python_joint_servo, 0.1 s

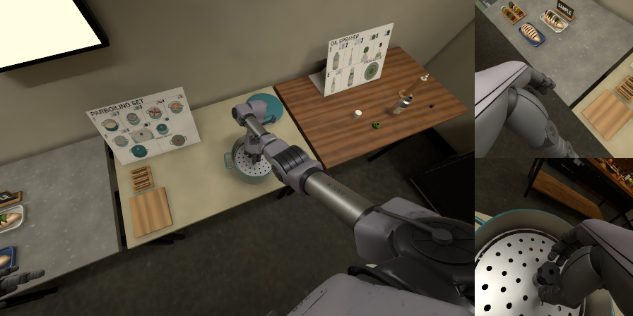R joints 41 9 35 24 -109 -150, 472 -325 115, 0 -1 -100, -81 59 0, 39, tips 15 20 124, 23 74 125, 5 74 125, -11 40 66, -27 38 59. L joints -11 99 134 73 -66 118, 426 385 446, 3 -51 -86, -47 -77 44, 96, tips 15 12 123, 26 -105 124, 5 -106 125, -16 -106 122, -40 -102 103. Torso joints 693. Base. Head -35 66. Camera 209 -34 933, 33 -23 -91, -57 -82 0
right.servo_j([0.718, 0.149, 0.613, 0.422, -1.906, -2.613])
right.gripper.move(0.039)
right.move_thumb(0.015, 0.020, 0.124)
right.move_index(0.023, 0.074, 0.125)
right.move_middle(0.005, 0.074, 0.125)
right.move_ring(-0.011, 0.040, 0.066)
right.move_little(-0.027, 0.038, 0.059)
left.servo_j([-0.188, 1.732, 2.345, 1.270, -1.154, 2.065])
left.gripper.move(0.096)
left.move_thumb(0.015, 0.012, 0.123)
left.move_index(0.026, -0.105, 0.124)
left.move_middle(0.005, -0.106, 0.125)
left.move_ring(-0.016, -0.106, 0.122)
left.move_little(-0.040, -0.102, 0.103)
torso.move(0.693)
base.move(0.000, 0.000, 0.000)
head.move(-0.612, 1.152)

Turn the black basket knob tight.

right.servo_j([0.722, 0.149, 0.601, 0.421, -1.900, -2.616])
right.move_index(0.023, 0.075, 0.125)
